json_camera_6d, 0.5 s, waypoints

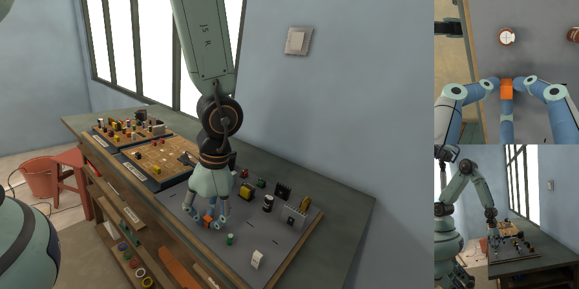R -22 170 478, -10 90 42, 96 -3 29, 20, tips 0 -18 147, 15 9 147, -16 9 146. Base. Camera 1197, 9 -90 -42
{"arm": {"position": [-0.022, 0.170, 0.478], "rotation": [-0.277, -0.429, 0.860, 0.956, -0.034, 0.291], "gripper": 0.020, "thumb": [0.000, -0.018, 0.147], "index": [0.015, 0.009, 0.147], "middle": [-0.016, 0.009, 0.146]}, "base": [0.000, 0.000, 0.000]}

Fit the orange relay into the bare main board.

{"arm": {"position": [-0.021, 0.164, 0.475], "rotation": [-0.285, -0.440, 0.852, 0.953, -0.034, 0.301], "gripper": 0.003, "thumb": [0.000, -0.014, 0.145], "index": [0.010, 0.006, 0.144], "middle": [-0.013, 0.007, 0.145]}, "base": [-0.001, 0.000, 0.000]}
